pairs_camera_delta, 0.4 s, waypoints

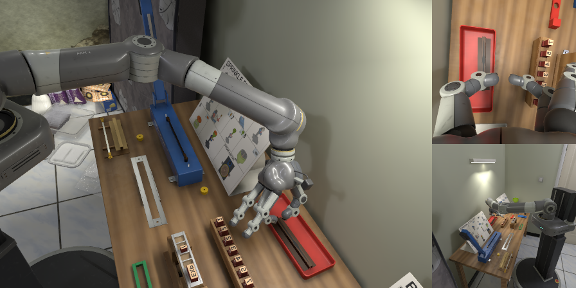R 170 204 913, 1 96 29, -89 14 -44, 18, tips 0 -22 157, 30 123 159, 0 19 160, -30 124 157. Base. Camera 868, 6 -74 -67

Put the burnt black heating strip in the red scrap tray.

position x=-27 y=-11 z=-11 rotation rx=-0.3 ry=-0.1 rz=+0.6 grip=+1 thumb thumb_x=+0 thumb_y=+0 thumb_z=+0 index index_x=+0 index_y=+3 index_z=-3 middle middle_x=+0 middle_y=+0 middle_z=+0 ring ring_x=+0 ring_y=+0 ring_z=+0 | base forward=+0 left=+0 turn_left=+0.0
